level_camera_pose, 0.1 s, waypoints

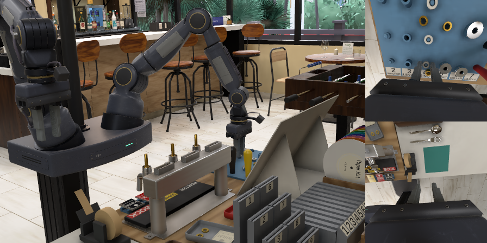R -318 268 966, 0 100 0, -64 0 -77, 30. L 194 555 1607, 0 100 0, -64 0 -77, 22. Base. Camera 579, -1 25 97, 100 4 0
R420567491500600500436500423030 L549639652500600500436500423022 B500500500

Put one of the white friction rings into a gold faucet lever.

L549639652500600500436500423000
